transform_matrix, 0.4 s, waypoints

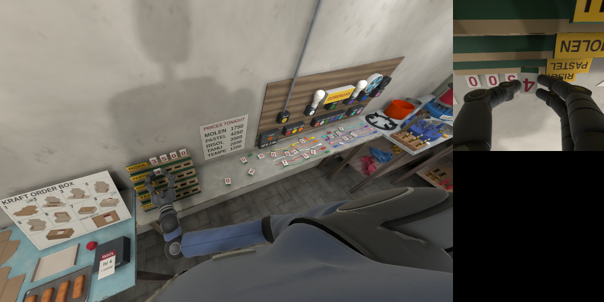R 654 151 210, 99 8 11, -9 99 8, 28, tips 0 -25 175, 15 26 177, -15 26 178. Base. Head -21 49. Camera 127 -30 885, 61 -23 -75, -36 -93 0
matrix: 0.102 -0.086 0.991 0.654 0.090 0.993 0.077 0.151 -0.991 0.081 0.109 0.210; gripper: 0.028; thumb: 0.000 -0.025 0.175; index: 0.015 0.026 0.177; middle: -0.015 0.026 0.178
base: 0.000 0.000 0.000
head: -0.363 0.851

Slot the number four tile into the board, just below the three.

matrix: 0.090 -0.021 0.996 0.678 0.101 0.995 0.012 0.157 -0.991 0.100 0.092 0.208; gripper: 0.014; thumb: 0.000 -0.013 0.171; index: 0.015 0.016 0.175; middle: -0.015 0.015 0.174
